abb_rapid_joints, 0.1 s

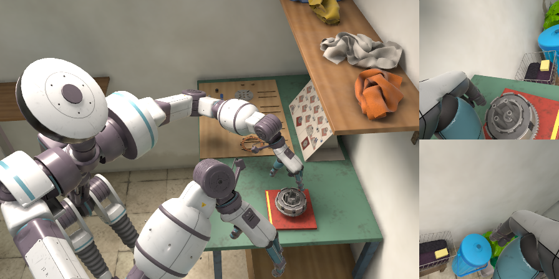R joints 108 14 -58 105 52 -114 70, 687 100 458, 0 1 -100, 100 0 0, 119, tips 21 -14 152, 30 130 154, 6 130 155. L joints -9 56 39 121 57 -69 14, 502 589 140, 1 1 -100, -99 -10 -1, 80, tips 21 11 152, 21 -123 155, 8 -54 93. Torso joints 474. Base. Camera 959 -336 1351, -50 52 -69, 75 66 -4
T_ROB_R: MoveAbsJ [108.3,14.4,-58.2,104.8,51.7,-113.6,70.2], vmax, fine, tool0;
T_ROB_R: g_MoveTo 119.0;
T_ROB_R: Set_thumb [21.3,-13.6,151.9];
T_ROB_R: Set_index [29.9,129.6,153.6];
T_ROB_R: Set_middle [5.8,130.3,154.5];
T_ROB_L: MoveAbsJ [-8.6,56.1,39.4,121.3,57.2,-69.3,13.8], vmax, fine, tool0;
T_ROB_L: g_MoveTo 79.8;
T_ROB_L: Set_thumb [20.9,11.3,152.4];
T_ROB_L: Set_index [21.4,-123.2,154.7];
T_ROB_L: Set_middle [8.5,-54.4,92.9];
Set_torso [473.9];
Set_base [0.0,0.0,0.0];

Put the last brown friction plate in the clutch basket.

T_ROB_R: MoveAbsJ [108.3,14.4,-58.3,104.7,51.7,-113.5,70.2], vmax, fine, tool0;
T_ROB_R: Set_thumb [21.2,-13.5,151.9];
T_ROB_L: MoveAbsJ [-10.8,52.1,43.1,124.0,51.4,-73.3,20.6], vmax, fine, tool0;
T_ROB_L: g_MoveTo 80.1;
T_ROB_L: Set_thumb [20.5,10.9,152.5];
T_ROB_L: Set_index [21.3,-127.4,153.2];
T_ROB_L: Set_middle [8.5,-54.3,92.4];
Set_base [0.1,0.0,0.0];
